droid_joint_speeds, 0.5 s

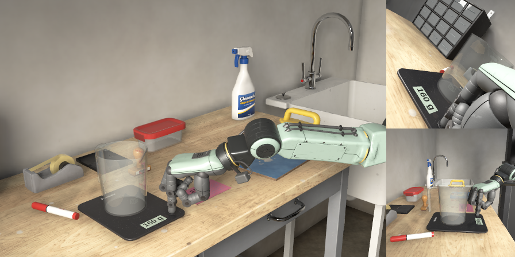R joints 36 12 86 -24 -45 28, 586 -424 913, 20 -29 -93, 53 -77 36, 0, tips 27 53 96, 23 58 149, 8 52 90, -13 48 80. Torso joints 742. Camera 1226 322 1448, -65 -68 -33, -72 69 -2

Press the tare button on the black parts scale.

[0.00, 0.00, 0.03, 0.01, -0.03, -0.02, 1.00, 0.000, 0.000, 0.000, 0.000, 0.000, 0.000, 0.000, 0.000, 0.000, 0.000, 0.000, 0.000, 0.000]
